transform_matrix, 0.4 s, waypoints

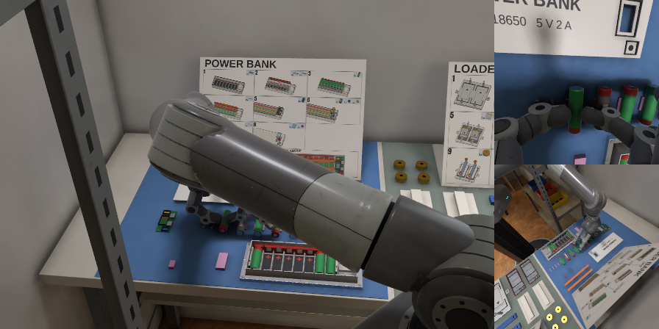R 697 -78 16, -13 -12 -98, -71 -69 17, 11, tips 0 -19 158, 30 109 169, 0 15 160, -30 112 167. Base. Camera -150 449 860, 67 -47 -57, -60 -79 -5
matrix: 0.697 -0.706 -0.125 0.697 -0.717 -0.687 -0.120 -0.078 -0.001 0.173 -0.985 0.016; gripper: 0.011; thumb: 0.000 -0.019 0.158; index: 0.030 0.109 0.169; middle: 0.000 0.015 0.160; ring: -0.030 0.112 0.167
base: 0.000 0.000 0.000

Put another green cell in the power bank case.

matrix: 0.894 -0.441 -0.080 0.680 -0.448 -0.880 -0.159 -0.078 -0.001 0.178 -0.984 0.051; gripper: 0.000; thumb: 0.000 -0.017 0.157; middle: 0.000 0.012 0.159; ring: -0.030 0.108 0.169
